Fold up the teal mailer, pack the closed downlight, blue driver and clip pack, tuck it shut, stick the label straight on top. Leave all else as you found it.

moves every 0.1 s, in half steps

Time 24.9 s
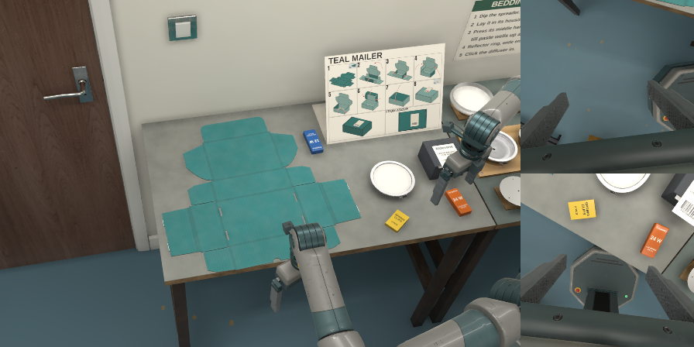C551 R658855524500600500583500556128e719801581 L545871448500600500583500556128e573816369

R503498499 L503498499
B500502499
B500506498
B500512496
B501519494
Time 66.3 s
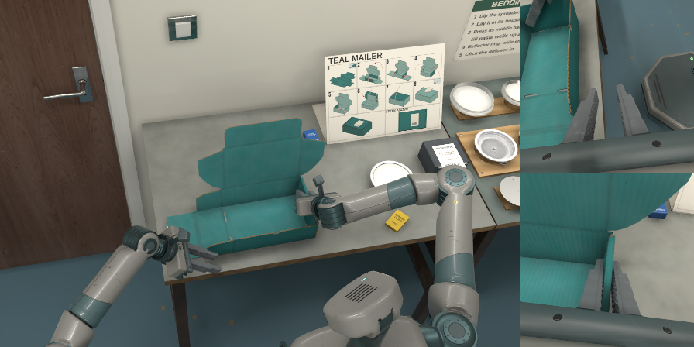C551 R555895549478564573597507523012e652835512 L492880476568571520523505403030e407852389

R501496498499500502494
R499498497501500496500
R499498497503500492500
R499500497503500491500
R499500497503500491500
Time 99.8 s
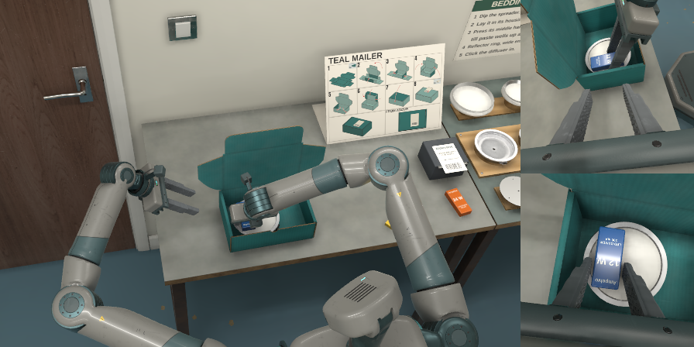C551 R512893522490591541597500523050e599804501 L475864515568570522522509403050e414840420

R507422498
R537392504
R578386513500500500504
R625412518498504499500
R662446523496510499505
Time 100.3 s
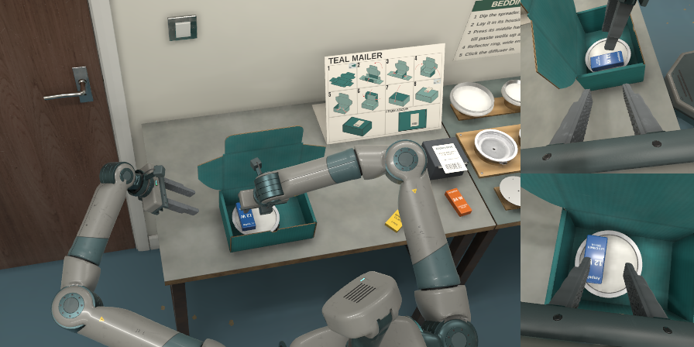C551 R521877523491591541597500523054e610794499 L474863515568570522522509403050e414840420

R682472519492520499500e657478506
R693486517488528498506e657486500
R696492514484538498500e654494495
R700494511480544497504e655502489
R700496509477548498500e655510482
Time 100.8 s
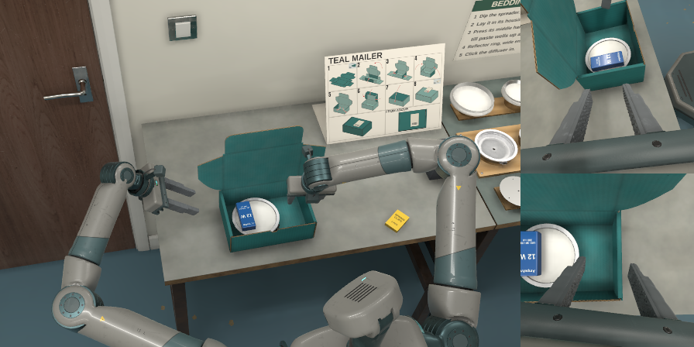C551 R557873527498594535600501505069e641790499 L475864515568570522522509403050e414840420

R700498509475550500500e657518477
R700502509476550502500e659528469
R701506507475552504500e660536461
R700514504474556508500e658546454
R700520503473562510503e655554446
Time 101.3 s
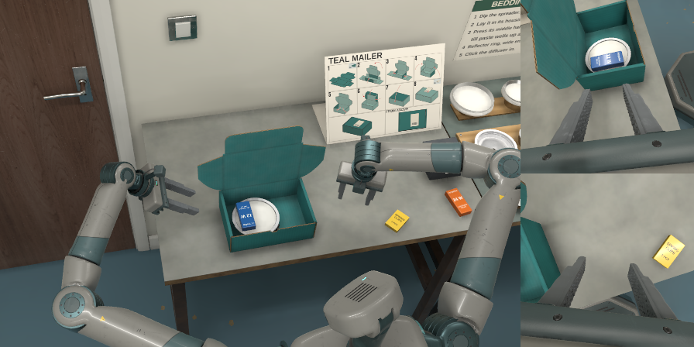C551 R595874529504598519596501472069e673795493 L475864515568570522522509403050e414840420

R697526501473566512500e650562440
R692532497472568513500e639568436
R652528496477556511500
R599520497485538507500
R550510496
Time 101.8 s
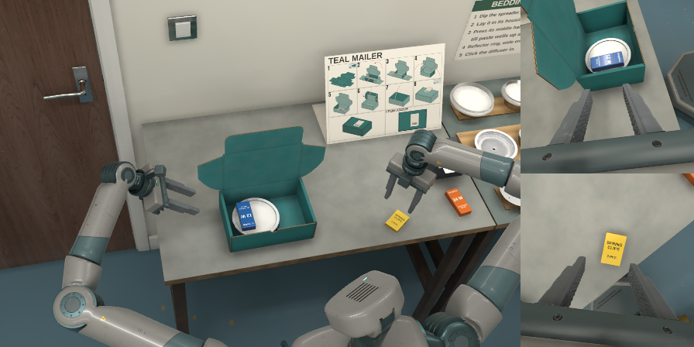C551 R627879529500600501577501437072e698807482 L475863515568571522522509403050e414840420

hold
hold
hold
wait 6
R498498499
hold
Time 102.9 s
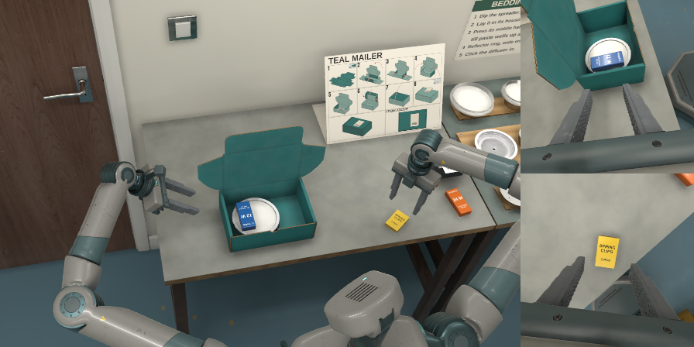C551 R630880529500600500575500434072e700807481 L475864515568570522522509403050e414840420

hold
hold
hold
R503544499
R503588499500500500494
R503622499e498550523
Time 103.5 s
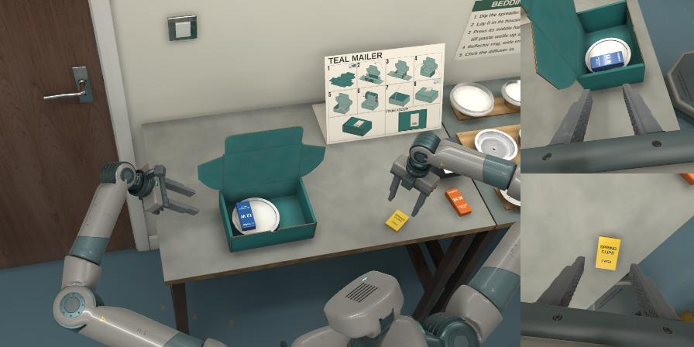C551 R629884530500600500575500434066e700810482 L475863515568570522522509403050e414840420

R503624499500500500496e496548522
R501596498e496536518
R501562498e495524513
R501530498
R501512498500500500479
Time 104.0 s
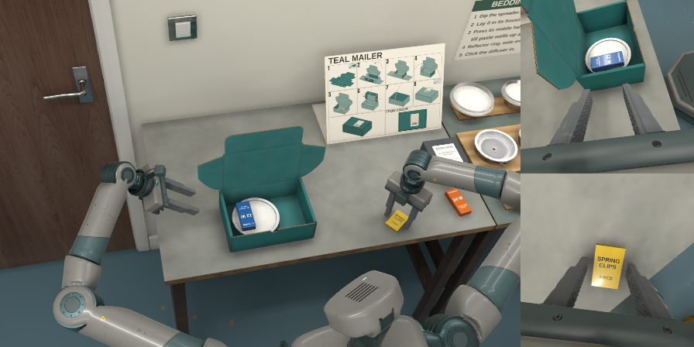C551 R630902530500600500575500434062e699816485 L475863515568570522522509403050e414840420

R501504498
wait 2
R501496498
R501466498
R501430498
R501384498
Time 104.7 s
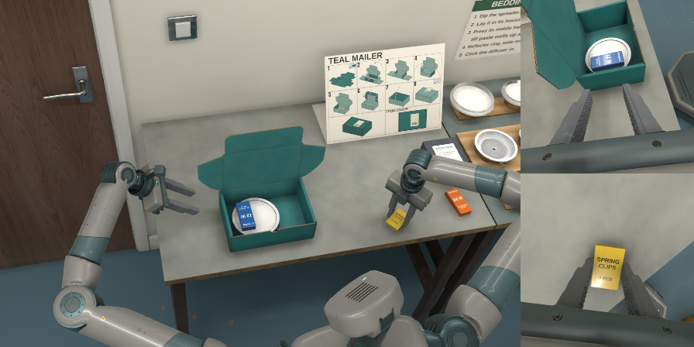C551 R630901530500600500575500434044e700815484 L475864515568571522522509403050e414840420

R499360497e497444480
R501382498
R501424498500500500500
hold
hold
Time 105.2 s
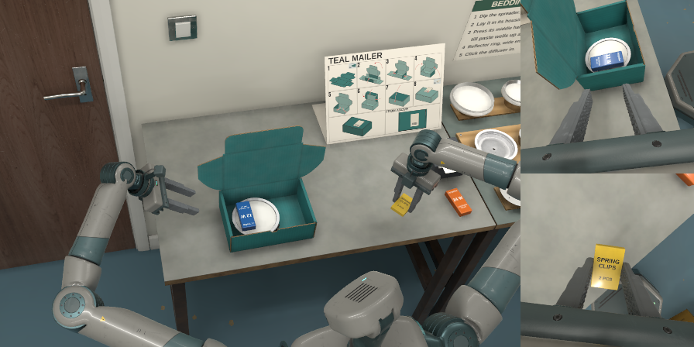C551 R630880530500600500575500434044e699808481 L475864515568570522522509403050e414840420

R501494498
hold
hold
hold
R457496496500486500500
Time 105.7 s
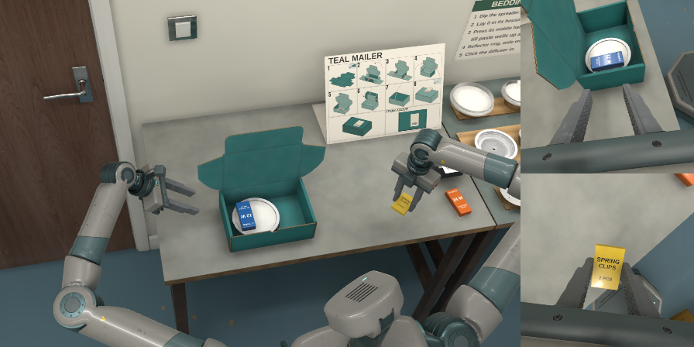C551 R629880530500600500575500434044e699807481 L475864515568570522522509403050e414840420

R411492494500472500500
R357486492500456500500e394466567
R323484491500446500500e365462576
R309484490500440500500e348464578
R305488489499440502500e341474573
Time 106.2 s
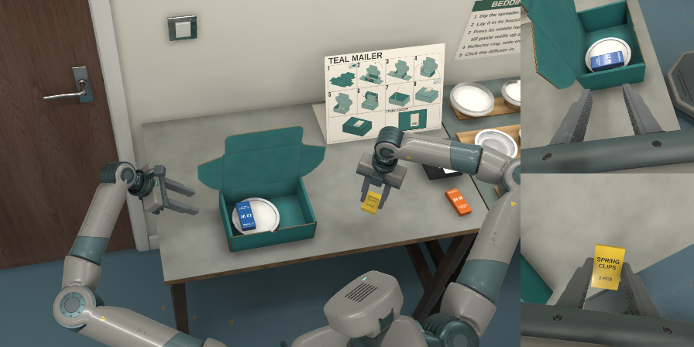C551 R601877529501600500592499460044e681802492 L475864515568571522522509403050e414840420

R307492489499440502500e337484566
R309496490501438503500e333496560
R310498493501434503500e329506552
R309498494501430503500e326514543
R308500496501434503500e323520533
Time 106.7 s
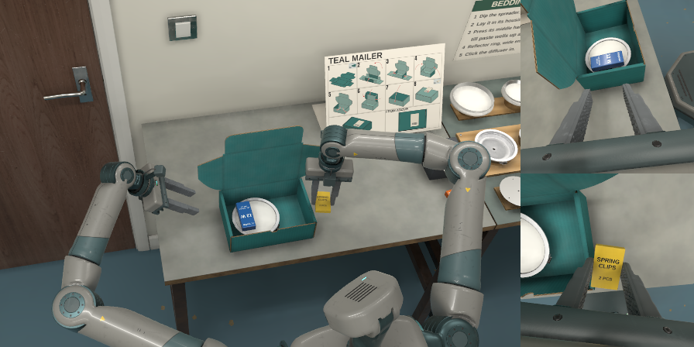C551 R568877528501600500600499497044e648800503 L475864515568571522522509403050e414840420

R310502497501444503500e316524522
R315514503501462503500e315532513
R326532507e322542505
R366562508e361552504
R413586506
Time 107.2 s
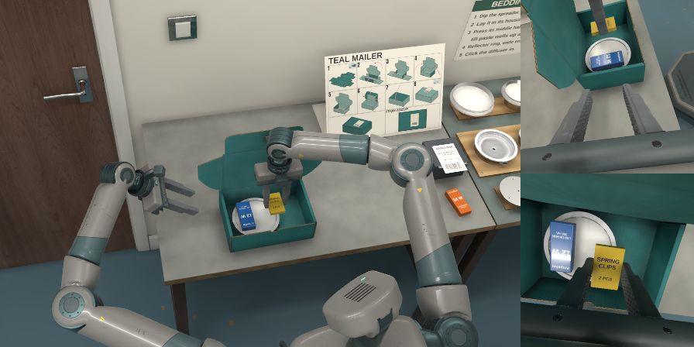C551 R531883528501600499597499523044e615805506 L474864515568570522522509403050e414840420

R460590505
R488578504
R499550502
hold
hold
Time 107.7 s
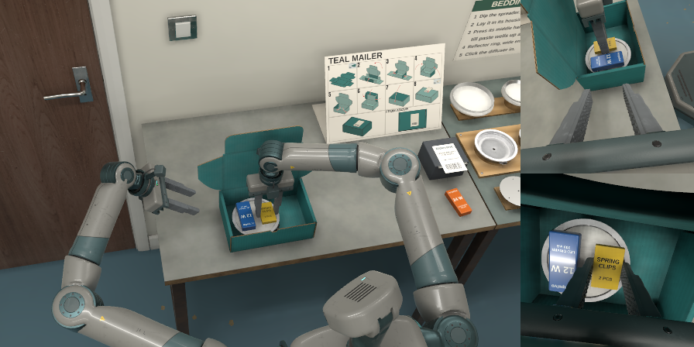C551 R528894529500600500597500523044e609813507 L475864515568570522522509403050e414840420

R503502499500500500510
R503502499500500500509
hold
R503498499
R503490499
R503454497
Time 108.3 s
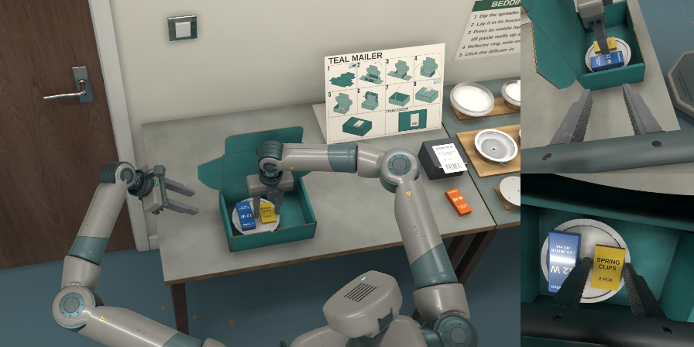C551 R527895529500600500597500523053e609813507 L475864515568570522522509403050e414840420

R510414497
R541386491
R581380488499502502504e581432488
R618396497497514509500e632444493
R638418510493528521500e669466496
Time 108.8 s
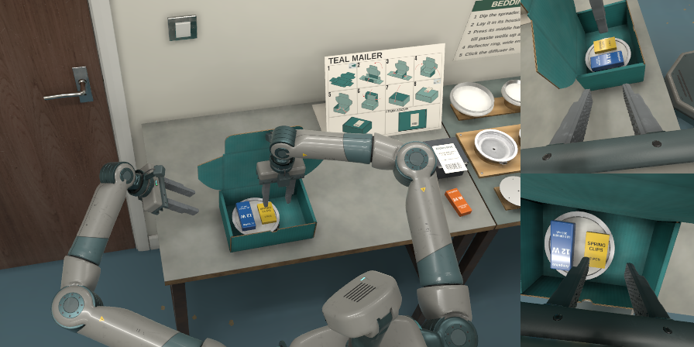C551 R536877528499600500598501521057e620803506 L474864515568570522522509403050e414840420

R631444519487548536500e694498496
R614462521482564547496e703522491
R595472519480572552500e697538482
R583474517477576553497e683544473
R579470515476576551500e672546463
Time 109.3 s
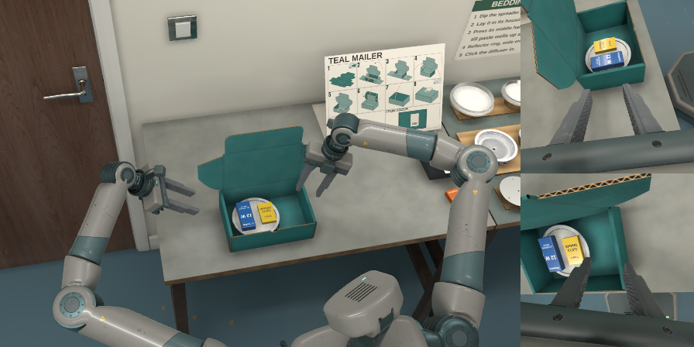C551 R558869532470595496594529482051e658805503 L475864515568570522522509403050e414840420

R578464519471576547500e653544456
R573462528461572544500e626550462
R566460542451568542496e600556469
R553464555442560543500e570562482
R543466564436554543500 L502498501
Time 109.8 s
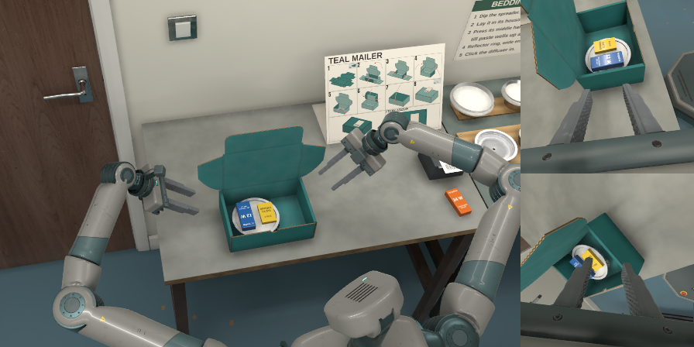C551 R570862537444583496566542437047e682814496 L475863515568570522522509403050e414840420

R533470569430548541500 L500496506499500496500
R524470570429544539500 L498488518500500489500
R515474567432538536500e493544514 L490472552499500472500e521508548
R506476561436532532500e479550522 L483454585499502455500e541514582
R501480551446526528497e474544525 L479448601497502448495
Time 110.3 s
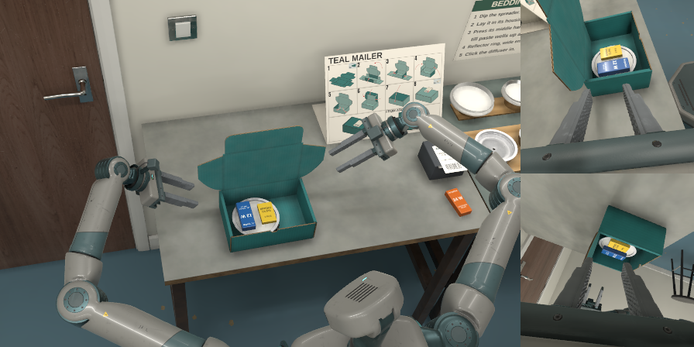C551 R575857551420558483531515406047e684825498 L473860521575563521523505403050e416841425

R499486538461516520500e476540521 L484458581498500457500
R499492521477510511500e485526512 L490472552499500472500
hold
R501494498
hold
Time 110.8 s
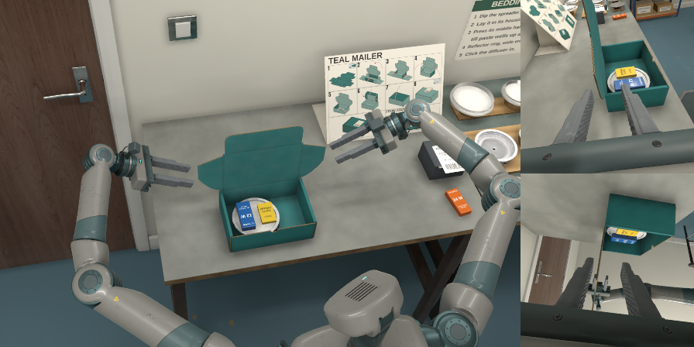C551 R575855556414547480523500403044e682829500 L471855532586547520522500403045e422843436

hold
hold
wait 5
L503496499
hold
hold
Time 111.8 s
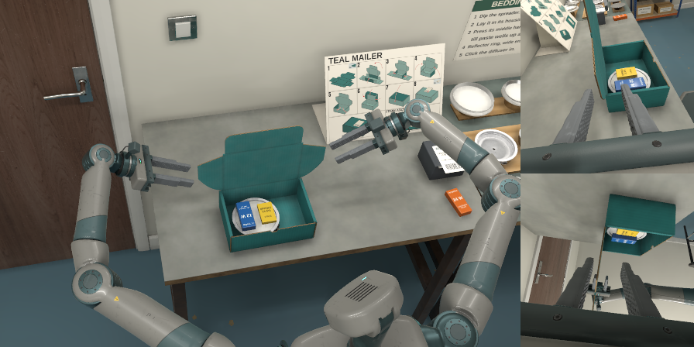C551 R575855556414547480523500403044e682830500 L471855532586547520522500403045e422843436

hold
L541498516
L581498535
L624498546
R501500503 L640498547502500501491e536502555
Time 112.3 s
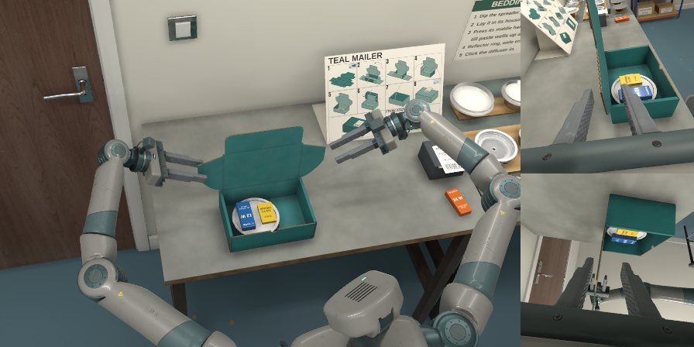C551 R575855556414547480523500403044e682829500 L483855537586547520522500403045e425844440

R497498516 L627498536e532500547
R489496532500500500497 L598496524502500501471e526498535
R471496558 L558496510
R451496572 L528498504500500500493
R431498552502500501500
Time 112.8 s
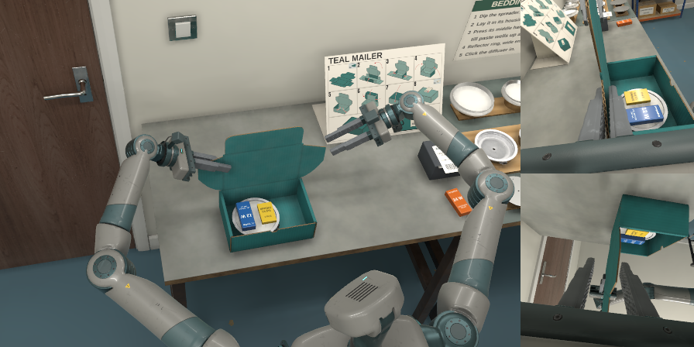C551 R571855565414547479523499403041e673830504 L498855541586547520522500403007e429844446

R419498514 L503500499500498500493
R432498453
R450496406502502501524e542488483 L501498496500500500500
R438496393e540484482
R411496403499500502516e504482495
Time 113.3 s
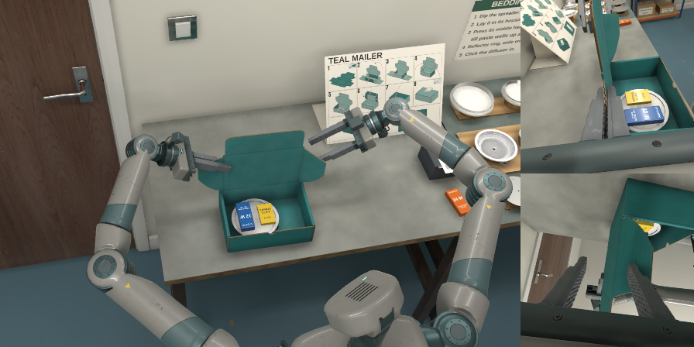C551 R558855556414548481522501403070e672829505 L498855541586547519521500402003e429844446

R386498426
R382498450497500501479
R410498479
R444496504500500500461 L503498499501498498510
R473498512 L501498498501498498504
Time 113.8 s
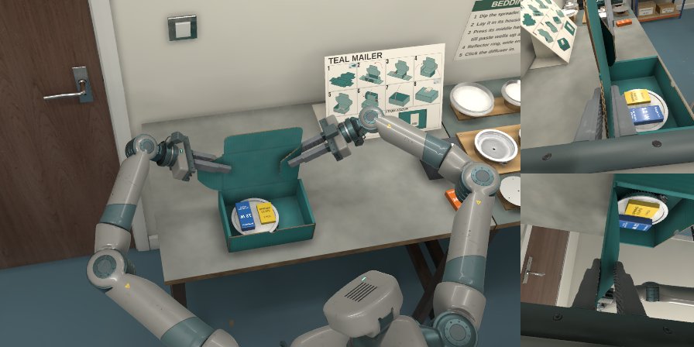C551 R540855549414547480523500403019e664826507 L498855541586547520522500402013e429844446

R490498511500500500488 L487498495500498500506
L448496486
R500498500500500500497 L403496474500500500517e483498477
L367496468e478498471
L354498470500500500503e486492478
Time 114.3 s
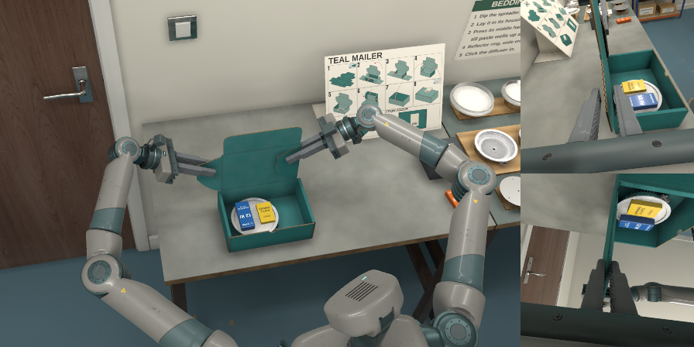C551 R540855550414547479523500403009e662826508 L484855538586547520523500403024e426844442

L382498499e510486514
L421498532502500501514
L474498555
L514498556
R501498498 L548496532
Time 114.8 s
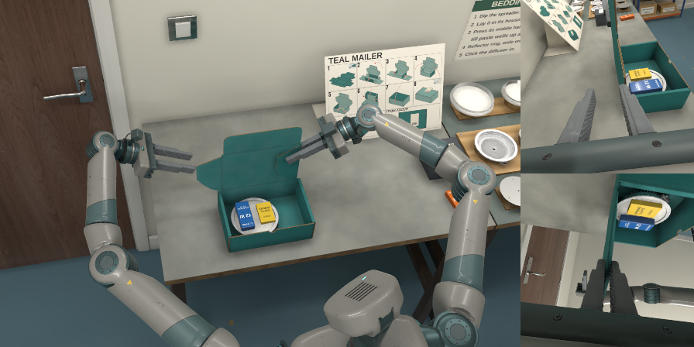C551 R540855551414547479523500403009e662826508 L472855545586547520523500403038e430842448

L569496503499500502512
R499498497502502501500 L585498464
L600498433500500500519e455520442
L618498442e467514456
L633498466e491506488
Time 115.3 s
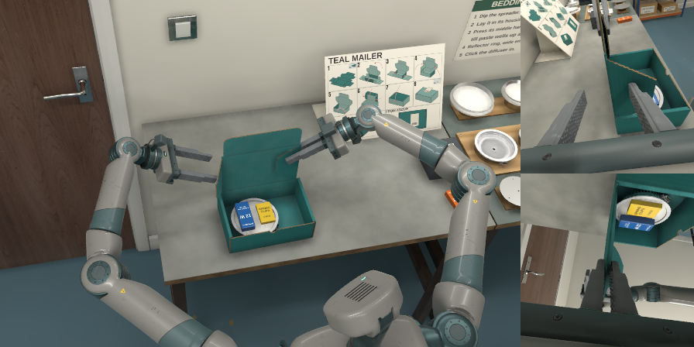C551 R539855550415547479524500403009e662827508 L489855538586547521523501403068e426844442

L625498493
L607498510500502500471
R502498501 L571498516
L537498515501500498460
R503498492508502503500 L515498505506500500481
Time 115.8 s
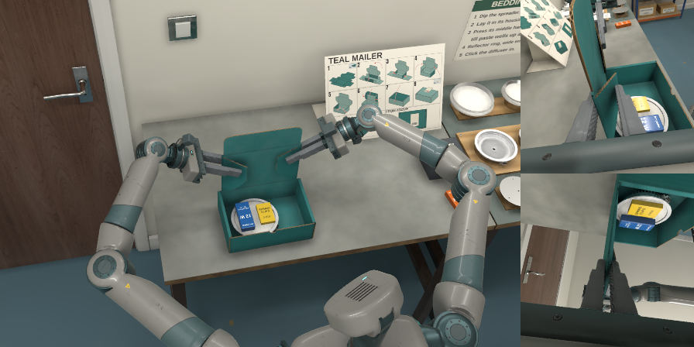C551 R540855550414547479524500403009e662827508 L505855540586547520523500403022e429844446

R503500484516502503500 L510500491516500503500
R507504467535502508500 L511504468535500508500
R512508447555502513500 L514510448555500513500
R514516435569502516500 L514518435567500515500e439532402
R516522431572502517500e588506461 L515524433573500515500
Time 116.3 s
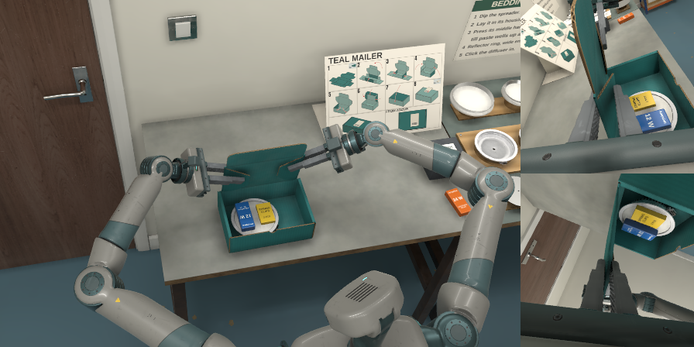C551 R541856543411545493522529407009e673827504 L508857533583545533521529407021e422848437

R514530435572500517500 L514532437573500515500
R514534441571500516500 L512536443569500516500
R511528455555500513500 L509530456553500512500
R508520471535500508500 L506518472535500508500
L503508486
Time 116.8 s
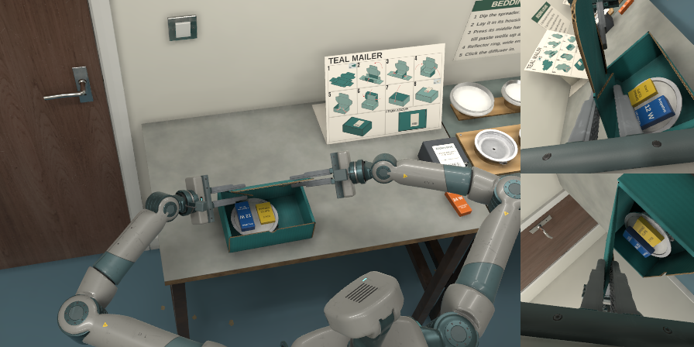C551 R543861534407537508518563424009e685828498 L509862525579537549517563424021e415854420

R502504494508500503500
hold
R501500498
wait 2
L493500491
L480502484500498500523
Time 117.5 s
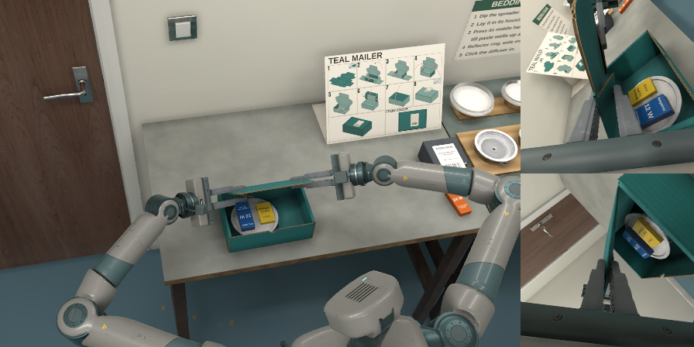C551 R544862533407537509518564425009e685828498 L509863524579536549517564425026e414855419

L446506473
L415506466501498498518
L397504466e478502429
L398498471497500501500e483496441
L426474487492494512500
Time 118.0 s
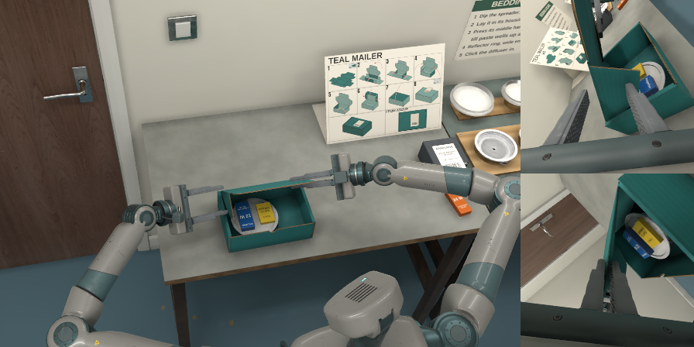C551 R544862533407537509518564425009e686828498 L493864518578536550518564425059e410855407

L454446503481488525500
L479414518469480540500e517424572
L489390526460472554505e537412619
L508382526455464563500e561388653
L533386522451458568506
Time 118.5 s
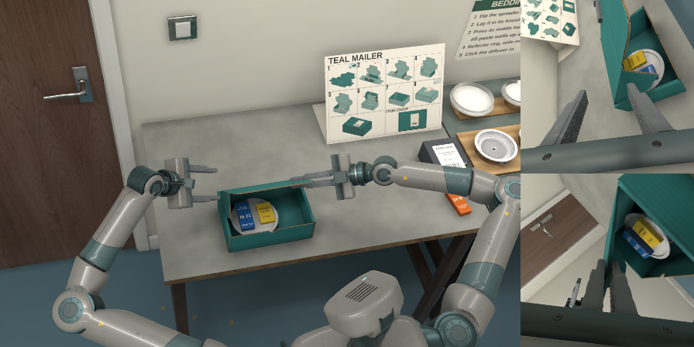C551 R544862533407537509518564425009e686828498 L490848522557567548512550414070e414842419

L570402518453456568500
L606420518453458566500
L633444515455464563505e680324665
L649474510453466562500e705316640
L645502498452470557500e711322604
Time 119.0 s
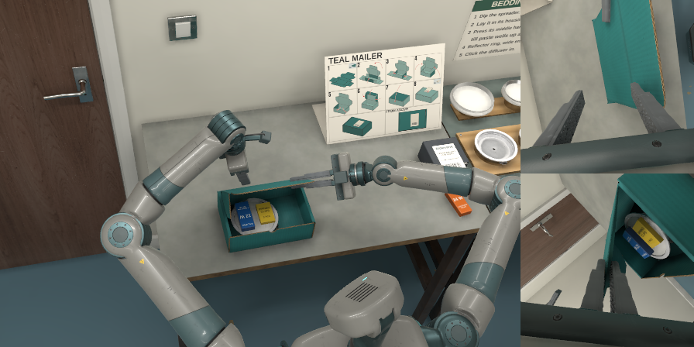C551 R544862533407537509518564425009e685828498 L511836525513595529519526405075e441810452

L610528475459478545500e665368562
L566552457467486527500e598434534
L529580455471494509500e534500523
L511600463474498495500
L505610480
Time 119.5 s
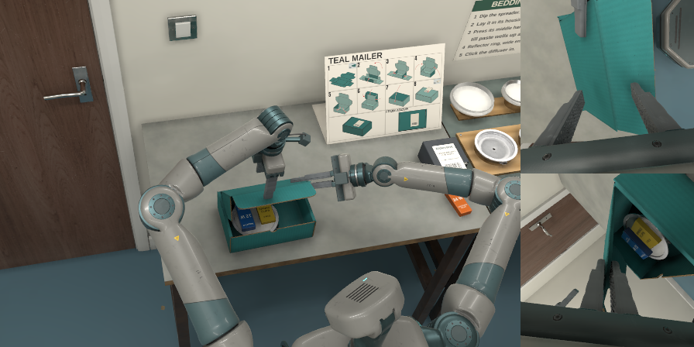C551 R544863533407537509519565426009e686828498 L523848519497600507523507403076e461796460

L501604496493500495486
L496578511513500500500
R498496495499502502504 L495552520528500506487
R497498490 L497528516526500505500
R501504485499500502525
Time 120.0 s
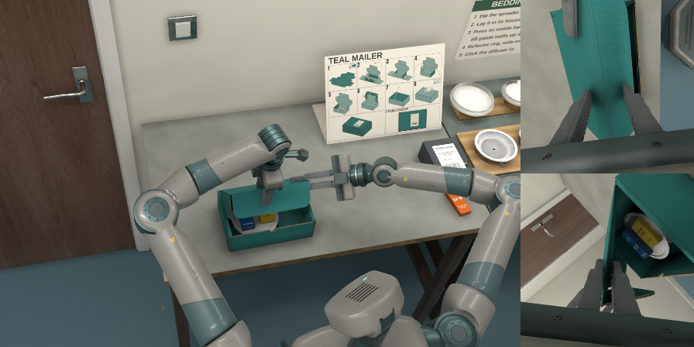C551 R544862533407536509518565426027e686828498 L523859520495599514523515404050e457803462

R527510488
R563514497498498499522 L497510501511500500500
R609510511 L500528487526500505500e476502483
R644504525 L506548472545502510500e466502475
R670502534500502500503 L507568462564502516500
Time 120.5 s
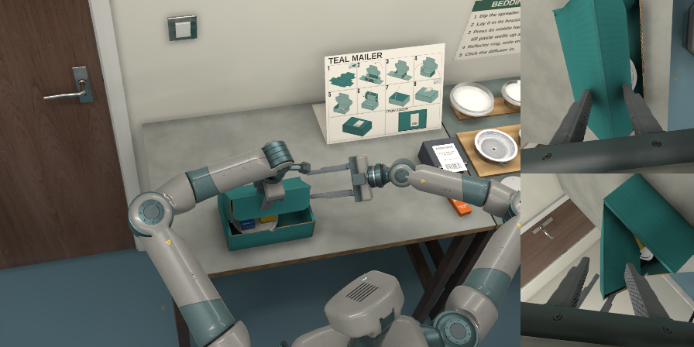C551 R560864534407536509518564425060e696835492 L523864519492596528523529407050e454802460

R685502540501502498500e604550409 L508578460572502517500
R692506540501504496500e596536407 L507572467564502512500
R692506540502506494500e583520408 L507556473
R690510537503508491500e571512413 L505536479499502496500
R689512535504510489496e564508414 L507524475462502489505
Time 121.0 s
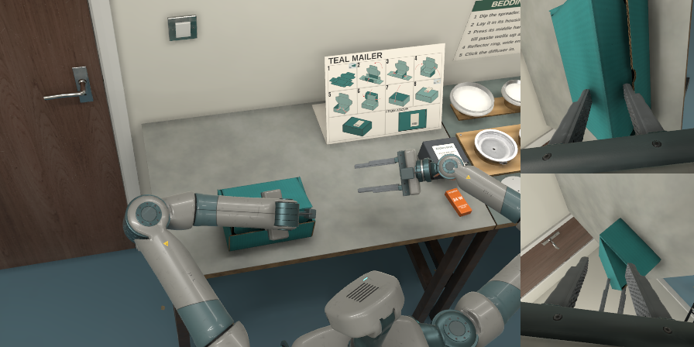C551 R593866542408538512517564426060e715843474 L524875514486582556520557420051e452805459

R690516533505512487500e559504417 L507528467440502485500e496508501
R690518533506514483500e551500420 L509538461436502484517e498530512
R691522531507518481497e545500425 L508550465451502487500
R691524531507520479494e540498427 L506550477
R689528528508522477500 L502538488
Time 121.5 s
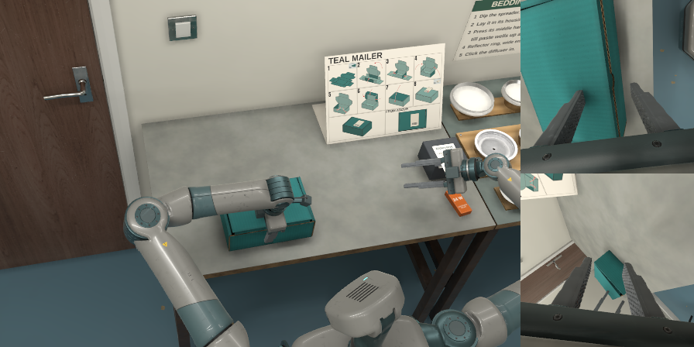C551 R633870549415548524517566426050e725843457 L525883508494597524522525406074e451809460

R690530526509524475496 L500524494
R689534524510526472500 L499506496
R689536524511528470495 L499486497
R683538522511530470500 L498438499
R667536518510528472495 L488396511496500499500
